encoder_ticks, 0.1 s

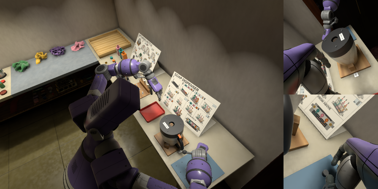R joints 105 56 -107 97 64 -31 25, 547 -213 33, 0 0 -100, 87 50 0, 13, tips 17 27 106, 18 67 108, 6 43 74, -10 41 66. L joints 119 60 -83 100 118 -71 -42, 483 184 261, 1 0 -100, -17 98 0, 45, tips 15 -6 124, 15 -88 125, 7 -44 74, -10 -40 66. Torso joints 436. Base. Camera 105 -502 1151, 26 63 -74, 87 -48 -11
3245,2689,836,3152,2781,1697,2333,13,17,27,106,18,67,108,6,43,74,-10,41,66,3404,2734,1098,3183,3387,1243,1566,45,15,-6,124,15,-88,125,7,-44,74,-10,-40,66,436,0,0,2048

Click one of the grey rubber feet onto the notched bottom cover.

3229,2673,836,3127,2778,1711,2332,13,17,27,106,18,67,107,6,43,74,-10,41,66,3404,2734,1098,3184,3386,1243,1567,45,15,-5,125,15,-88,125,7,-43,74,-10,-40,65,436,0,0,2048
